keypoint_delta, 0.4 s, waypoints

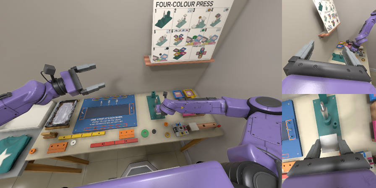R 138 602 372, -5 89 46, 99 0 12, 55. L -196 266 339, 82 7 56, 49 42 -77, 94. Base. Head -8 49. Camera 1540, 0 75 66, 100 0 0

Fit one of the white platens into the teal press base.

R500524500510499502490500500 L500500500 B500500500 E501500
